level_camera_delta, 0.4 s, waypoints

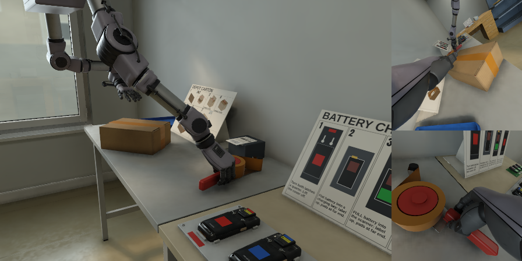R 92 404 882, 0 95 32, 87 16 -46, 16, tips 20 30 125, 22 63 126, 5 59 125, -11 55 122, -30 56 109. L -378 280 1503, 17 96 -22, -59 27 76, 30, tips 56 -104 75, 30 -143 98, 5 -153 102, -20 -144 97, -44 -122 85. Base. Camera 434, 0 26 96, 100 -1 0

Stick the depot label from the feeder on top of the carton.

R500505498500500501485t504535484i498480492m500491496r500496498l500500500 L500500500500500500499i500498498m500500500r500500500l500500500 B500500500
